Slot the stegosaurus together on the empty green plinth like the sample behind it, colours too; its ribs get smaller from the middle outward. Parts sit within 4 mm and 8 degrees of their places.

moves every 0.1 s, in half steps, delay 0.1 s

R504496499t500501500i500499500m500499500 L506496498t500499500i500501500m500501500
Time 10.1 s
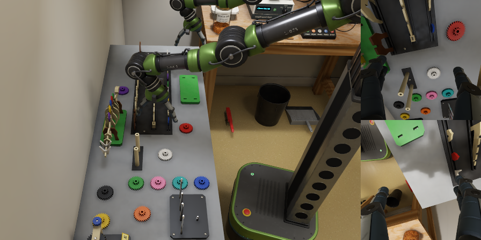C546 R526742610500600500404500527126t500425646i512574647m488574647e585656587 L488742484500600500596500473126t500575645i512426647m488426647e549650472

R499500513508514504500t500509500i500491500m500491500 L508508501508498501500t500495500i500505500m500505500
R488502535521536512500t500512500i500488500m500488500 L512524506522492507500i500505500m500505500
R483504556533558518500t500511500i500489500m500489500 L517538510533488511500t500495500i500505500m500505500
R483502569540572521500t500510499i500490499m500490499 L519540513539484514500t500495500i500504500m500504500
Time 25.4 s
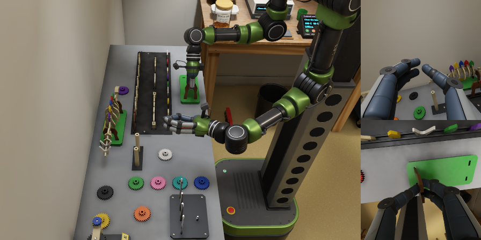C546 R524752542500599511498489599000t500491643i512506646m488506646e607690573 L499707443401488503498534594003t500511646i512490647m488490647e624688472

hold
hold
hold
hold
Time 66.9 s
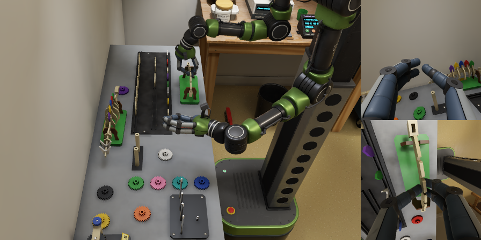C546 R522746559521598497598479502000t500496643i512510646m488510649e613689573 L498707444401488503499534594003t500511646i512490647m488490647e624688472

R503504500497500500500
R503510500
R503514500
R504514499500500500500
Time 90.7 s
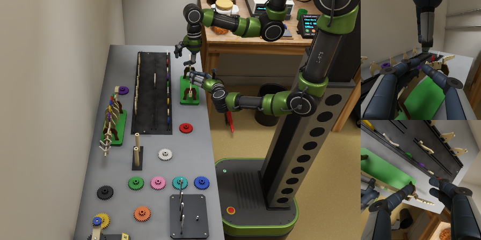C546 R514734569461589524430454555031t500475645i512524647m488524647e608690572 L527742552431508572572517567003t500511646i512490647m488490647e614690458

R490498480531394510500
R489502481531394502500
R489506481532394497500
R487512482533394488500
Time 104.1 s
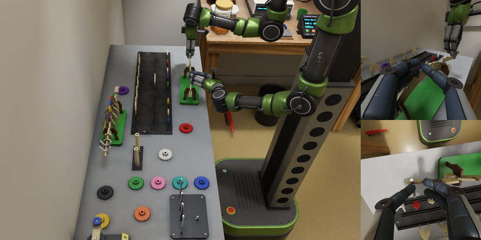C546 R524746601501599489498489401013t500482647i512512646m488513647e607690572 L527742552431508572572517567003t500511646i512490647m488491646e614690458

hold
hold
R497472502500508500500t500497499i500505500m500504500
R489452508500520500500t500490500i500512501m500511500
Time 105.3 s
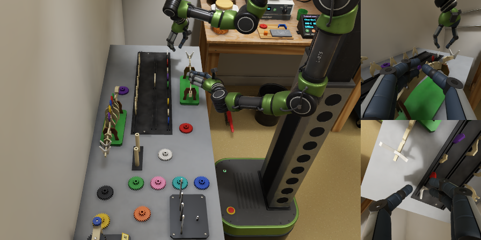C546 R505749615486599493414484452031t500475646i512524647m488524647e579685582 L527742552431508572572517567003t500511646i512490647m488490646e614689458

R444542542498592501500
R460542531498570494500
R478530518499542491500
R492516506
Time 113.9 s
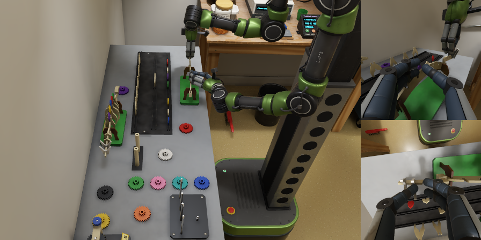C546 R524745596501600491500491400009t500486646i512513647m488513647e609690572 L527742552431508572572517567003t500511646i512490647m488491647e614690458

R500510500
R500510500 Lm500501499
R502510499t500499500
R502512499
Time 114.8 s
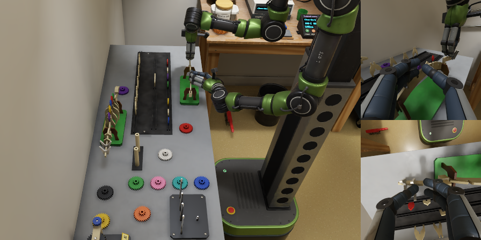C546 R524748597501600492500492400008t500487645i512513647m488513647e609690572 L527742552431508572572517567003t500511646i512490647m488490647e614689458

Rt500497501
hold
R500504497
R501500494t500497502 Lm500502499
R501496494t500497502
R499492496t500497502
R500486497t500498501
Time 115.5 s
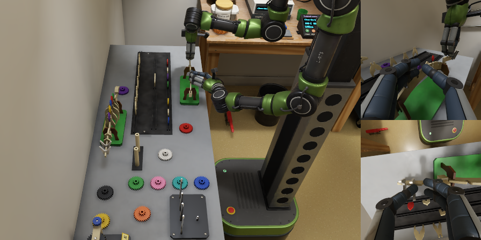C546 R524747596501600492500492400011t500485646i512513647m488513647e609690572 L527742552431508572572517567003t500511646i512490647m488491647e614690458

R499478498
R500476500t500501499
Rt500502499
hold
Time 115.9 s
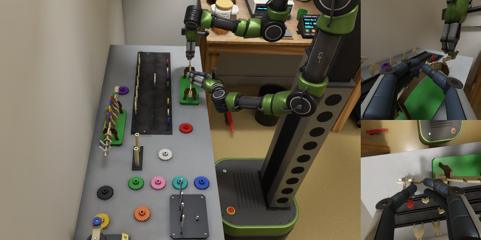C546 R524744596501600492500492400011t500485646i512513647m488513647e609690572 L527742552431508572572517567003t500511646i512490647m488491646e614690458

hold
hold
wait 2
R499474496500498500500t500492500i500508500m500508500
R496450488500494500500t500490500i500511500m500511500
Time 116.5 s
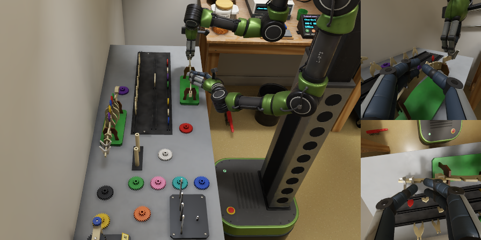C546 R524743596501600491500491400012t500484646i512514647m488514647e609690572 L527742552431508572572517567003t500511646i512490647m488491646e614690458

R485442454500474500500t500491500
R475452417500452500500
R464468388500434500500
R461476373500426500500
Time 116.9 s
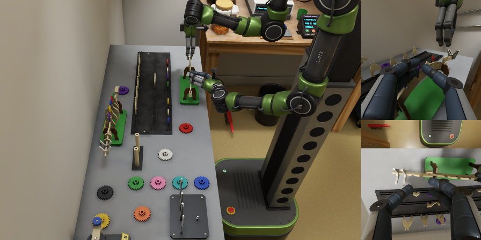C546 R521734585503600492521492403031t500475646i512524647m488523647e608690572 L527742552431508572572517567003t500511646i512490647m488491646e614690458

R458480368498424501500
R456482367498424501500
R456488367498424501500 Lm500501500
R458500368497424500500
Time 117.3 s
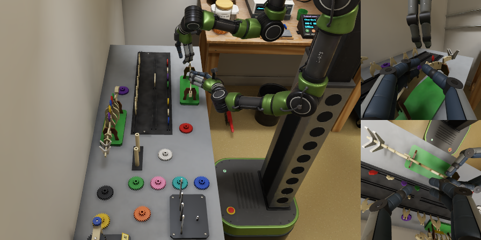C546 R514731563506600495561492421031t500475646i512524647m488524647e604690572 L527742552431508572572517567003t500511646i512490647m488491647e614690458

R460522371497426500500
R462544377497428500500
R462562382498430501500
R464572388498434501500
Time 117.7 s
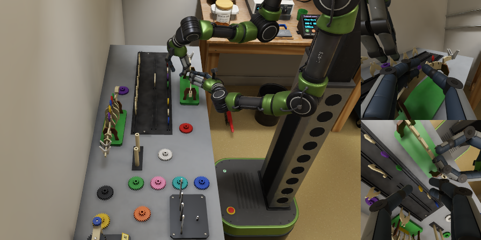C546 R506738540508600498590492457031t500475646i512524647m488524647e597689569 L527742552431508572572517567003t500511646i512490647m488490647e614690458

R464576391497436502500
R466576394496440501500
R470572406496444501500
R475564420497452500500
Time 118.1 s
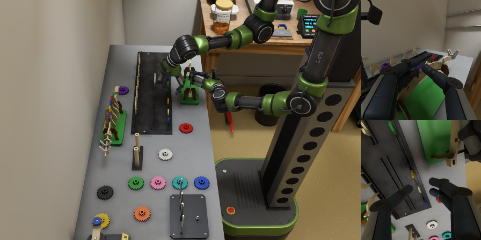C546 R502749525509600500599491486031t500475646i512524647m488524647e590688564 L527742552431508572572517567003t500511646i512490647m488491647e614690458

R481558442498466501500
R489552464498478501500
R494536482
R500518493
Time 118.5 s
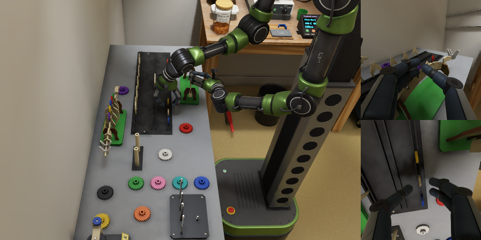C546 R499758517509600501600491502031t500475646i512524647m488524647e585687560 L527742552431508572572517567003t500511646i512490647m488491647e614690458

hold
hold
hold
hold
hold
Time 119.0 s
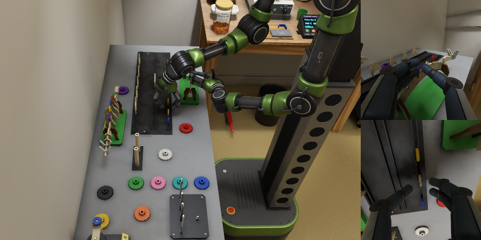C546 R499759517509600500600491503031t500475646i512524647m488524647e585687560 L527742552431508572572517567003t500511646i512490647m488491647e614690458

hold
R500500503
hold
hold
Lm500500499
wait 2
R503508500t500506500i500495500m500495500
R503516500
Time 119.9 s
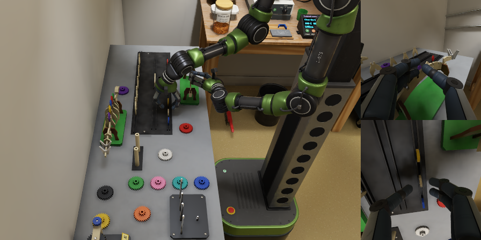C546 R499759517509600500600491503031t500475646i512524647m488524647e585687560 L527742552431508572572517567003t500511646i512490647m488490646e614690458

R504526499t500506500i500495500m500495500
R503532498t500506500i500495500m500495500 Lm500501501
R503530498t500506500i500495500m500495500
R502524499t500506500i500495500m500495500
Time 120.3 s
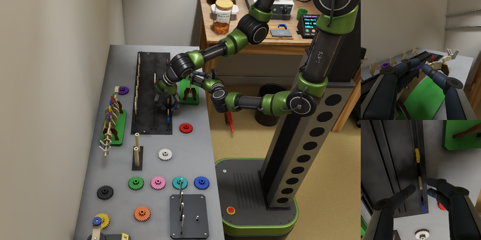C546 R499763517509600500600491503017t500483646i512518647m488518647e584686560 L527742552431508572572517567003t500511646i512490647m488490646e614690458

Rt500506500i500495500m500495500
Rt500506500i500495500m500495500
Rt500506500i500495500m500495500
R501500502t500506500i500494500m500495500
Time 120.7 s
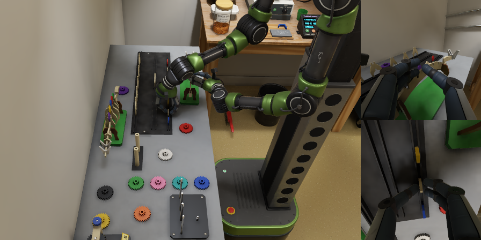C546 R499765517509600500600491503004t500490646i512512647m488512647e584686559 L527742552431508572572517567003t500511646i512490647m488491647e614690458

Rt500501500i500494500m500497500
Rt500510495i500492497m500492497 Lm500500499
R501498502t500520488i500486492m500485492
R501492502t500528482i500481489m500479489
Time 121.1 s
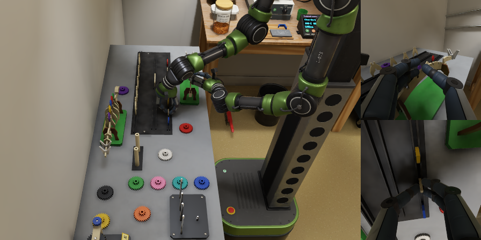C546 R499765517509600500600491503000t500492646i512509647m488510647e584686559 L527742552431508572572517567003t500511646i512490647m488490647e614690458

R500482500t500526483
R502476499t500525485i500480490
R502480499
Ri500479489
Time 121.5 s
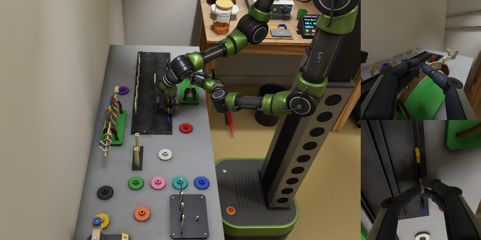C546 R499762517509600500600491503000t500494644i512510646m488510646e585686560 L527742552431508572572517567003t500511646i512490647m488490646e614690458

hold
hold
Lm500501501
hold
R503486505500502500500
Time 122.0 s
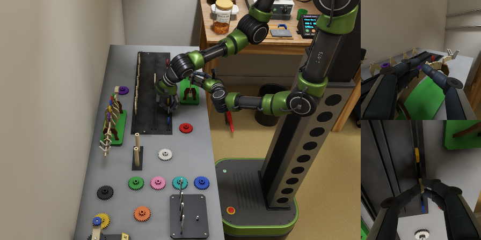C546 R499762517509600500600491503000t500494645i512510646m488510646e585686560 L527742552431508572572517567003t500511646i512490647m488490647e614690458

R505464514500506500500
R511444536499520498500
R522434568500538497500
R530434594500556497500 Lm500500499
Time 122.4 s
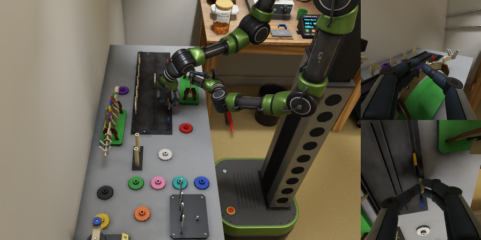C546 R501755522509600499599491493000t500494644i512510646m488510646e588688562 L527742551431508572572517567003t500511646i512490647m488491647e614689458

R537434611499566496500
R538434615499568496500
R539434620499570496500
R539440620499572496500
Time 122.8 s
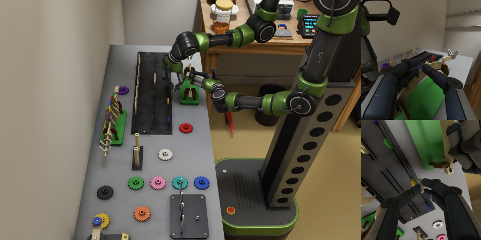C546 R507742543510599494587488453000t500494644i512510646m488510646e596689568 L527742552431508572572517567003t500511646i512490647m488490646e614690458

R539450624499574496500 Lm500501500
R542462627499576496500
R542474632499576496500
R544484633499578496500
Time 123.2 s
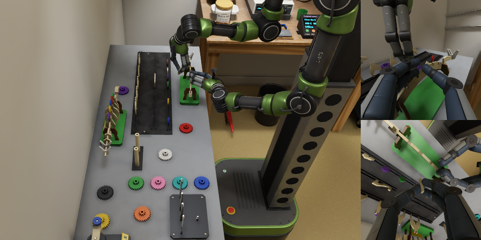C546 R514736564508599488559486421000t500494644i512510646m488510646e603690572 L527742552431508572572517567003t500511646i512490647m488490647e614690458

R544488633498580497500t500524486m500479489
R544492633498580497500
R544496631499578498500 Lm500502500
R539512617499568498500
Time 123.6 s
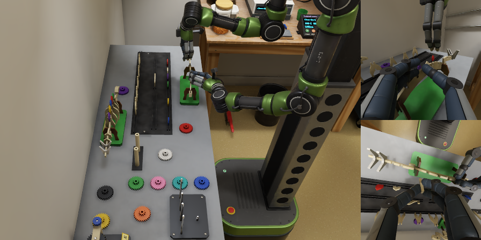C546 R520735583504599484524483404000t500494645i512509646m488509646e607690572 L527742552431508572572517567003t500511646i512490647m488490647e614690458

R531532591499554498500
R520550562499536498500
R510556532 Lm500502499
R504546512502508499500
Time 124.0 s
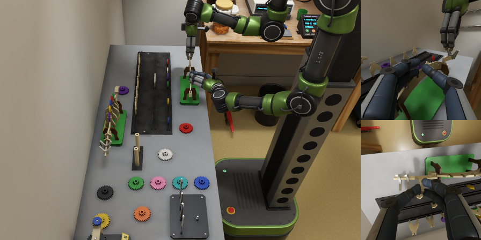C546 R524741595500598482499482402000t500494645i512509646m488509646e608690572 L527742552431508572572517567003t500511646i512490647m488490647e614690458

R502528503
hold
hold
hold
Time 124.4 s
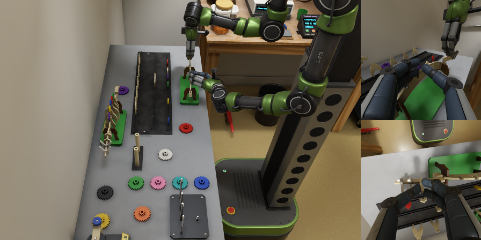C546 R524745596500598483498483402000t500494645i512509646m488509646e608690572 L527742552431508572572517567003t500511646i512490647m488490647e614690458

hold
R500502497501498502500 L503512498
R502504496 L503516498
R502506496 Lm500502499
R502506499
R500508500
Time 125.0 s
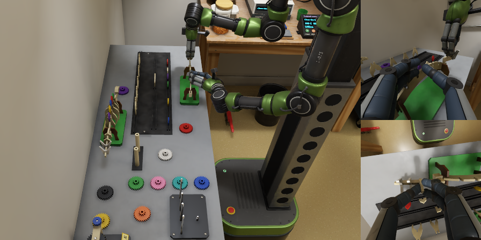C546 R524746595500599483499483401000t500494645i512509646m488509646e609690572 L527742552431507572572518567003t500511646i512490647m488490647e614689459

R500510500
R500510500
R502510499
R502512499t500523487i500479489m500478489
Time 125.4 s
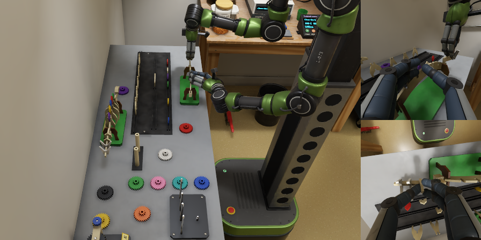C546 R524747595499599483499483401000t500494645i512509646m488509646e609690572 L527742552431507572572518567003t500511646i512490647m488490646e614689459

R502516499
R502518499
R502520499
Rt500525485i500480490m500480490 Lm500503500
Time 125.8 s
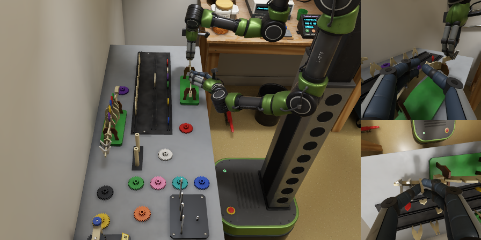C546 R524747595499599483499483401000t500494645i512509646m488509646e609690572 L527742552431507572572518567003t500511646i512490647m488490646e613689459

hold
hold
hold
R503518498 Lm500503499
R502520496
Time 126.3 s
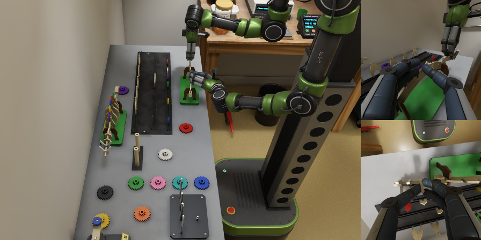C546 R524747595499599483499483401000t500494644i512510646m488510646e609690572 L527742552431507572572518567003t500511646i512490647m488490647e613690459

R502522496
R502522496
Lm500504498
hold
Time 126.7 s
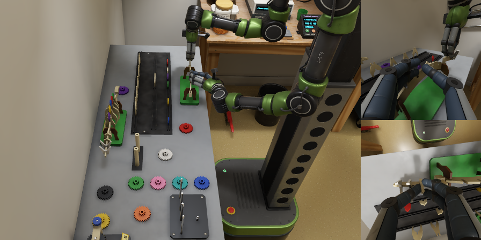C546 R524748595499599483499483401000t500495644i512510646m488510646e609690572 L527742552431507572572518567003t500511646i512490647m488490647e613689459

hold
R500510497t500513494i500489496m500489496
R500502497500500500500t500499500i500499500m500499500
R499496496t500498500i500501500m500501500
R501492494t500498500i500503500m500503500
R499484496t500498500i500504500m500504500 Lm500503499
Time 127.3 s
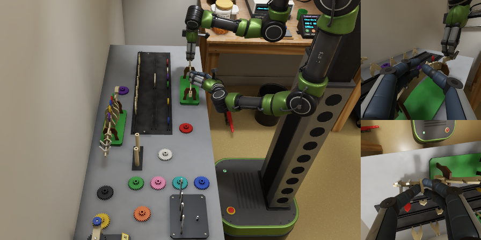C546 R524748595499599483499483401002t500491645i512511646m488511646e610690571 L527742552431507572572518567003t500511646i512490647m488491646e614690459

R499476498t500491500i500508500m500508500
R499474508503500500500t500485500i500509500m500509500
R501476519504500499500
R500486527506500498500t500493500
